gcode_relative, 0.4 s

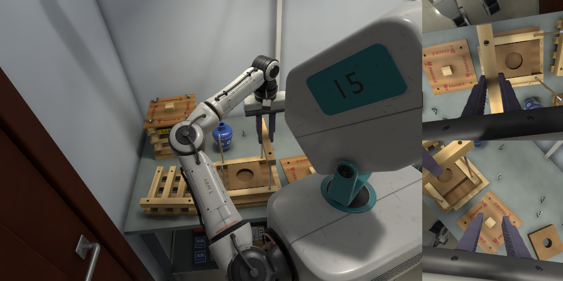R 378 -207 270, 36 13 -92, 34 -94 0, 40. L 428 -22 244, 0 0 -100, 34 94 0, 25. Base. Camera -154 321 846, 73 -19 -66, -37 -92 -14

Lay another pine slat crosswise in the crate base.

T2 G91 G1 X-0.1 Y-0.1 Z-49.9 A0.0 B0.0 C0.0 S0.0
